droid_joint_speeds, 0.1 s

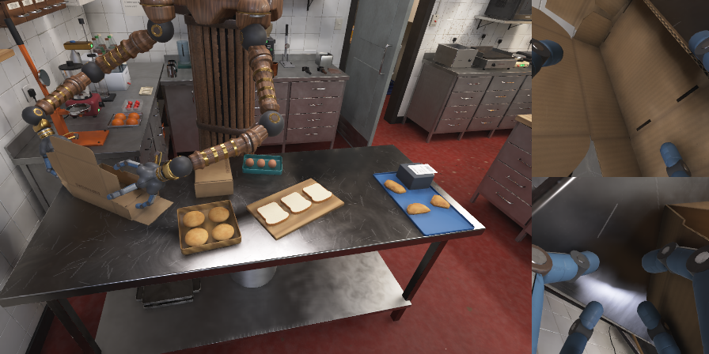R joints 77 61 -94 82 94 -69 -38, 666 -439 925, 17 54 -82, 75 47 47, 67, tips 0 -44 179, 44 0 179, 0 42 179, -43 0 179. L joints 37 53 -91 79 108 -44 7, 728 -86 971, 8 -87 -49, -97 4 -23, 176, tips 0 102 180, 90 0 181, 0 -94 181, -87 0 181. Torso joints 477. Base. Camera 1481 673 1723, -78 -19 -59, -26 96 4

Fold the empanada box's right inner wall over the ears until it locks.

[-0.03, 0.02, 0.02, 0.09, 0.20, 0.01, 0.04, 0.70, 0.000, 0.020, 0.000, 0.000, 0.000, 0.000, -0.001, -0.029, 0.000, 0.000, 0.000, 0.000, 0.01, 0.02, 0.00, 0.03, 0.00, 0.00, 0.03, 0.11, 0.000, 0.000, 0.000, 0.000, 0.000, 0.000, 0.000, 0.000, 0.000, 0.000, 0.000, 0.000, -0.012, 0.000, 0.000, 0.00]
